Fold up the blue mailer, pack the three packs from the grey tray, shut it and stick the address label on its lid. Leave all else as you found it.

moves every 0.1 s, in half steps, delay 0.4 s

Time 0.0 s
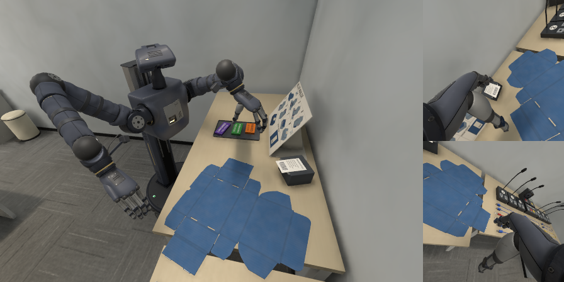C538 R424634343500600500583500444096t515488623i521606624m504606625r487607622l472604602e351558408 L524606407500600500417500556096t515512623i521394624m504394625r487393622l472396602e519588494

hold
R500496500 L500496500
R500486500e500488500 L500486500e500488500
R500474500e500472500 L500474500e502474501
R499462502e500460500 L499462502e502462501
R499454502e499456502 L501454503e500456500
R500446500e500456504 L500446500e496452498
R500450500e499458502 L500450500e496454498
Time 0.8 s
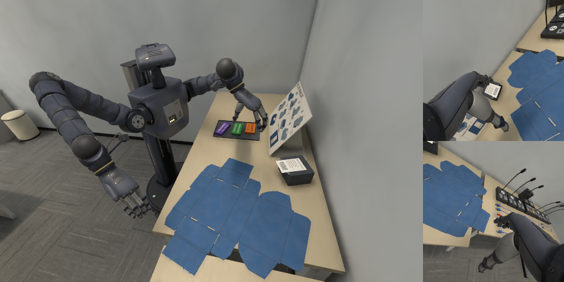C538 R424631343500600500583500444096t515488623i521606624m504606625r487607622l472604602e351557408 L524604406500600500417500556096t515512623i521394624m504394625r487393622l472396602e519587494

R500458500e500458500 L500458500e500458500
R500460500e501458498 L500460500e502460501
R502458501e500458500 L502458501e500458500
R502460501e500460500 L501460503e502458501
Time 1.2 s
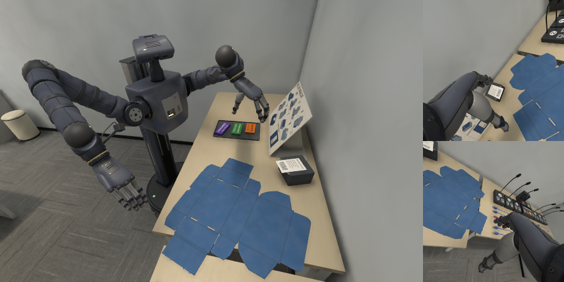C538 R424621343500600500583500444096t515488623i521606624m504606625r487607622l472604602e351547408 L524593406500600500417500556096t515512623i521394624m504394625r487393622l472396602e519578494

R499460502e500460500 L499460502e502460501
R499458502e500458500 L500458500e500458500
R500458500e500458500 L500458500e500458500
R500460500e500460500 L500460500e500460500
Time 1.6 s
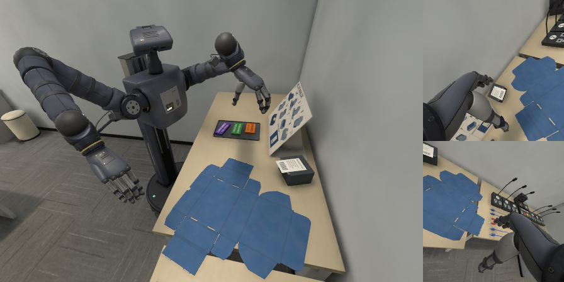C538 R425611343500600500583500444096t515488623i521606624m504606625r487607622l472604602e350538408 L524584407500600500417500556096t515512623i521394624m504394625r487393622l472396602e519568494

R500460500e500460500 L500460500e500460500
R500460500e500460500 L500460500e500460500
R500466500e501460498 L500466500e502462501
R500476500e500466496 L500476500e505470503
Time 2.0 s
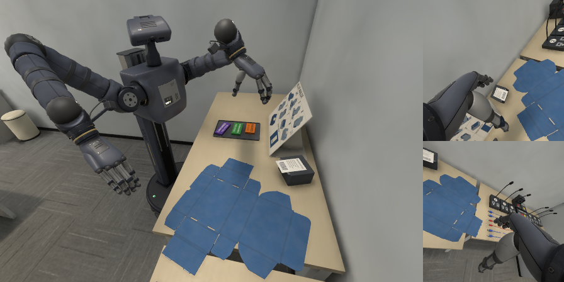C538 R424602343500600500583500444096t515488623i521606624m504606625r487607622l472604602e350529408 L524575407500600500417500556096t515512623i521394624m504394625r487393622l472396602e519559494

Re500482496
R500498500 L500498500
hold
hold
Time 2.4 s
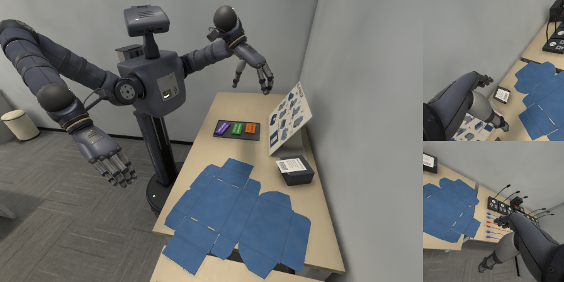C538 R424594343500600500583500444096t515488623i521606624m504606625r487607622l472604602e351520408 L524567407500600500417500556096t515512623i521394624m504394625r487393622l472396602e519550494

hold
hold
B500500503
B500500509
B500500518
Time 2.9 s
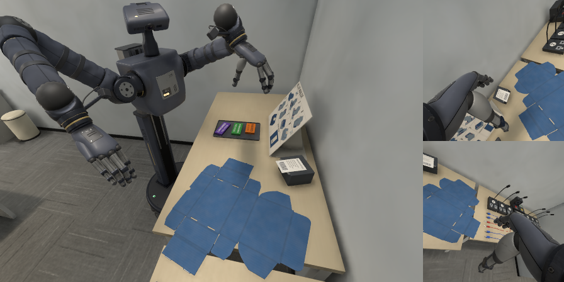C538 R424594343500600500583500444096t515488623i521606624m504606625r487607622l472604602e351518407 L524566406500600500417500556096t515512623i521394624m504394625r487393622l472396602e519548494

B500500526
R503498504 L504500505 B500500534
R504498502 B500500541
R504498502 B500500548
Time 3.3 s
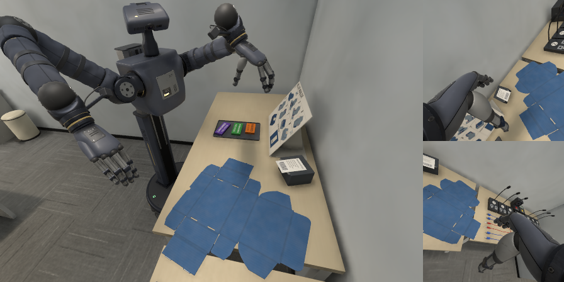C538 R427594343500600500584500445096t515488623i521606624m504606625r487607622l472604602e352518407 L525566408500600500416500555096t515512623i521394624m504394625r487393622l472396602e519548495

B500500554
B500500559
R501500503 B500500564
L501498503 B500500569
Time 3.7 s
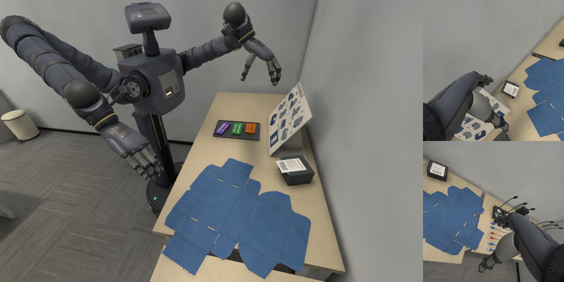C538 R445594346500600500589500455096t515488623i521606624m504606625r487607622l472604602e361518402 L535566422500600500411500545096t515512623i521394624m504394625r487393622l472396602e519548506

B500500573
B500500576
L499500502 B500500579
B500500581
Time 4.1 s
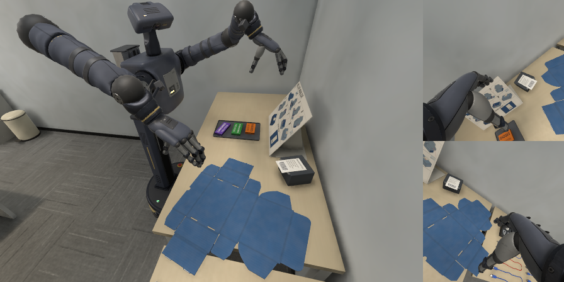C538 R473594356500600500596500473096t515488623i521606624m504606625r487607622l472604602e380518395 L547566447500600500404500527096t515512623i521394624m504394625r487393622l472396602e517548526

B500500582
B500500582
B500500582
B500500581
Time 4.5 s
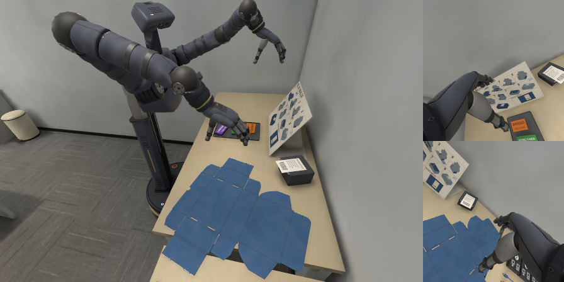C538 R505594375500600500600500496096t515488623i521606624m504606625r487607622l472604602e405518391 L556566481500600500400500504096t515512623i521394624m504394625r487393622l472396602e508548550

B500500578
B500500575
B500500572
B500500568
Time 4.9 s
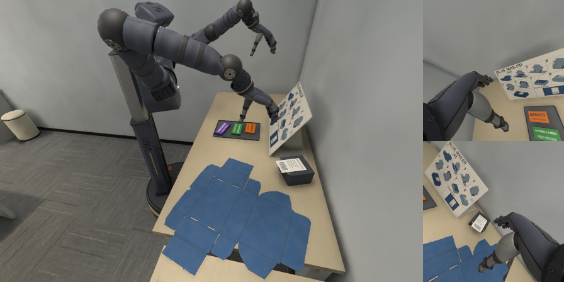C538 R533594403500600500598500521096t515488623i521606624m504606625r487607622l472604602e433517393 L556566518500600500402500479096t515512623i521394624m504394625r487393622l472396602e492548573

B500500562
B500500556
B500500550
L499498497 B500500544
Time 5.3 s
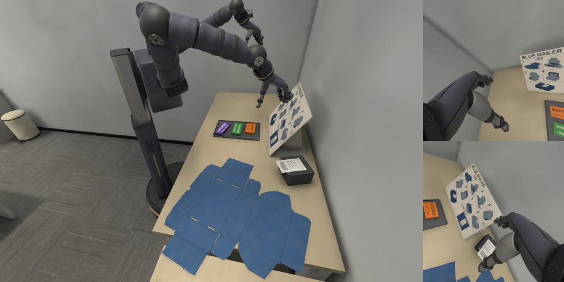C538 R552594433500600500590500543096t515488623i521606624m504606625r487607622l472604602e457517401 L548566551500600500410500457096t515512623i521394624m504394625r487393622l472396602e473548590

B500500537
R499500497 B500500530
L501500498 B500500522
B500500514
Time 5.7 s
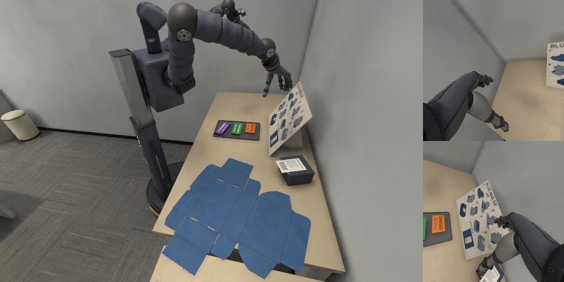C538 R561594458500600500582500557096t515488623i521606624m504606625r487607622l472604602e474517411 L538566574500600500418500443096t515512623i521394624m504394625r487393622l472396602e456548600

R500500496 L502500496 B500500506
B496500501
B489500499
B479500499
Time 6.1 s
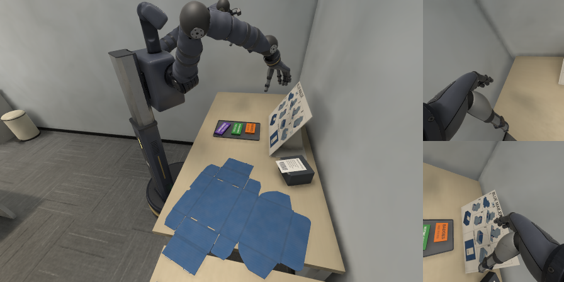C538 R564594471500600500577500564096t515488623i521606624m504606625r487607622l472604602e482518418 L531566584500600500423500436096t515512623i521394624m504394625r487393622l472396602e447548604

B470500499
B461500499
R495496497 L493496496 B454500499
B447500499
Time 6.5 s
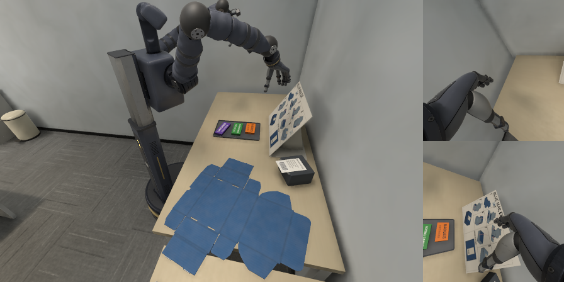C538 R563594470500600500577501564096t515488623i521606624m504606625r487607622l472604602e481518417 L530567583500600500423499436096t515512623i521394624m504394625r487393622l472396602e444548602

B442500498
B437500498
B434500498
B432500498
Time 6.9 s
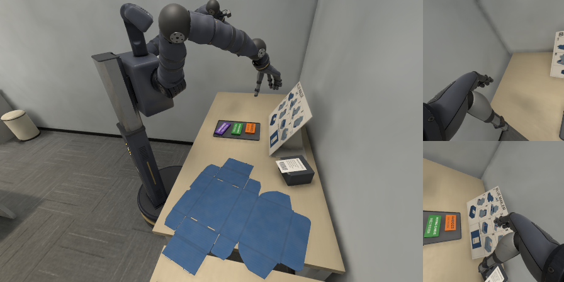C538 R548594458500600500577500564096t515488623i521606624m504606625r487607622l472604602e468518406 L515566571500600500423500436096t515512623i521394624m504394625r487393622l472396602e432548592

B432500498
B433500498
B436500498
B439500498
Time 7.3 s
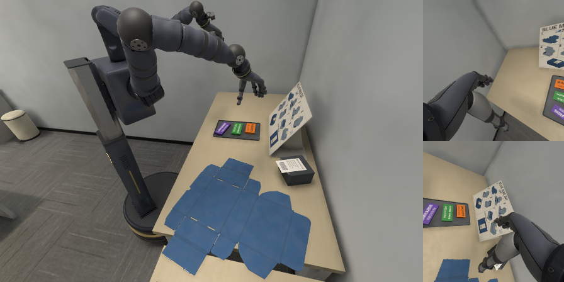C538 R526594439500600500577500564096t515488623i521606624m504606625r487607622l472604602e447518388 L494566552500600500423500436096t515512623i521394624m504394625r487393622l472396602e411548574

B443500499
B449500499
B457500499
B465500499
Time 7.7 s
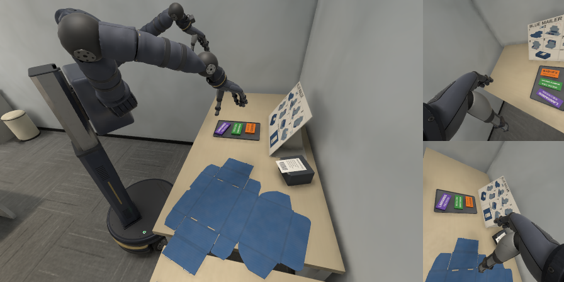C538 R503594419500600500577500563096t515488623i521606624m504606625r487607622l472604602e424518369 L471566533500600500423500437096t515512623i521394624m504394625r487393622l472396602e389548555

B473500499
B482500500
B491500500
B499500497
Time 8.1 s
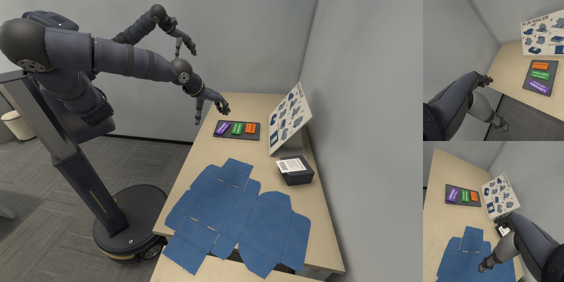C538 R486593405500600500578500563096t515488623i521606624m504606625r487607622l472604602e406518355 L455566518500600500422500437096t515512623i521394624m504394625r487393622l472396602e372548541

B502500490
B504500481
B505500471
R498500495 L499498493 B506500462
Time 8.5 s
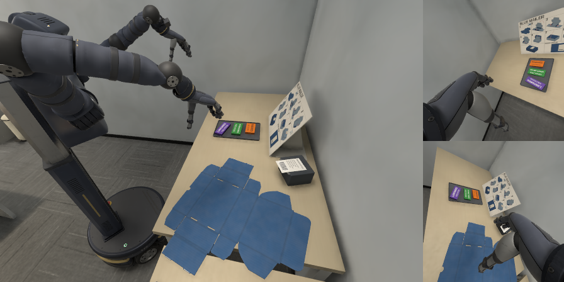C538 R481593400500600500578500563096t515488623i521606624m504606625r487607622l472604602e399518349 L450566514500600500422500437096t515512623i521394624m504394625r487393622l472396602e365548535

B507500454
R499500497 B508500447
L502500501 B510500440
B511500434
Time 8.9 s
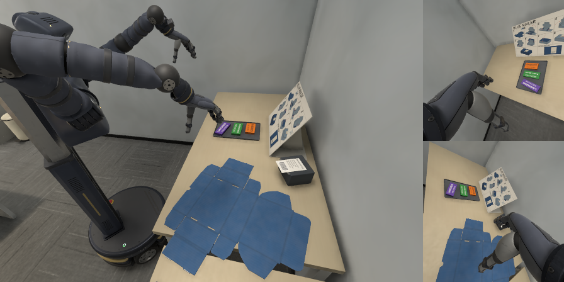C538 R481594392500600500582500557096t515488623i521606624m504606625r487607622l472604602e395518346 L457566507500600500418500443096t515512623i521394624m504394625r487393622l472396602e372548534

B511499429
B512499425
R499500497 L499498497 B513499423
B513499421
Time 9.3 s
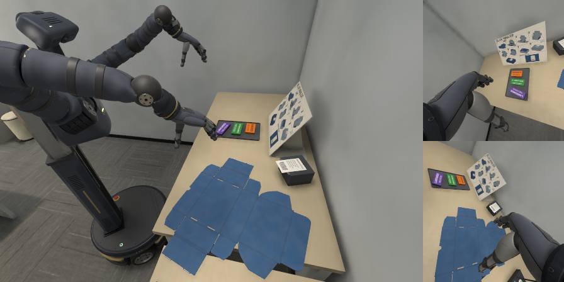C538 R475594368500600500590500543096t515488623i521606624m504606625r487607622l472604602e384518338 L471566486500600500410500457096t515512623i521394624m504394625r487393622l472396602e391548528

L500500500 B513499419
B513499420
B512499422
B512499424
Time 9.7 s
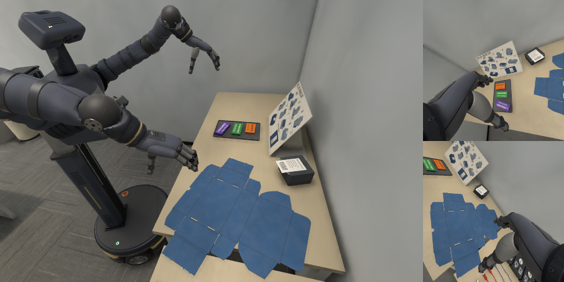C538 R460594339500600500598500521096t515488623i521606624m504606625r487607622l472604602e365518331 L484566454500600500402500479096t515512623i521394624m504394625r487393622l472396602e415548514

B512499427
B511499432
B510499438
B509499444
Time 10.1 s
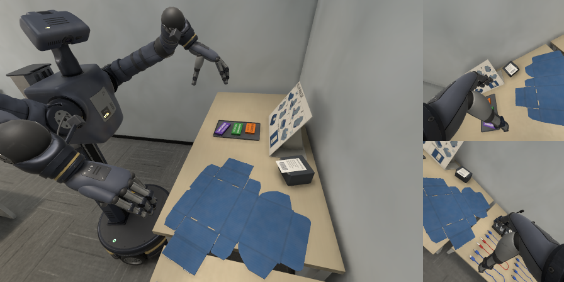C538 R438594312500600500600500497096t515488623i521606624m504606625r487607622l472604602e344518328 L489566418500600500400500503096t515512623i521394624m504394625r487393622l472396602e437548493

B508499451
R501498503 B506499459
L500500504 B505500468
B504500477
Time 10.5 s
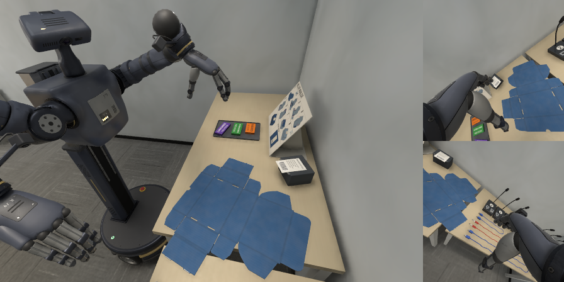C538 R416594295500600500597500476096t515488623i521606624m504606625r487607622l472604602e326518329 L487566388500600500403500524096t515512623i521394624m504394625r487393622l472396602e451548471

B503500485
R504500502 L503500504
hold
hold
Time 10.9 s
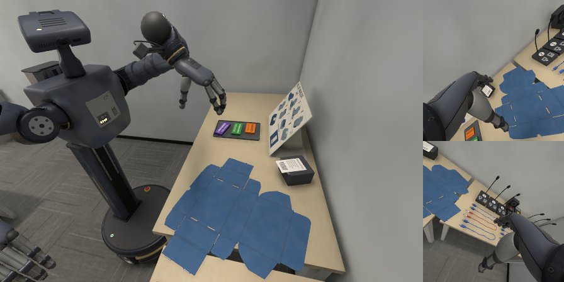C538 R401594287500600500594500465096t515488623i521606624m504606625r487607622l472604602e315518332 L483566372500600500406500535096t515512623i521394624m504394625r487393622l472396602e458548457

R499498502
hold
hold
hold
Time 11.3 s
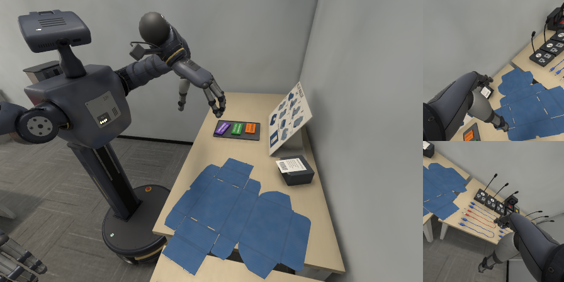C538 R399594286500600500593500463096t515488623i521606624m504606625r487607622l472604602e313518333 L483566369500600500407500537096t515512623i521394624m504394625r487393622l472396602e459548454

R504500502501500498500
R510502503501498494500
R519504503499494488500
R529508504500492482500e490522479
R539508507499490475500e489530472
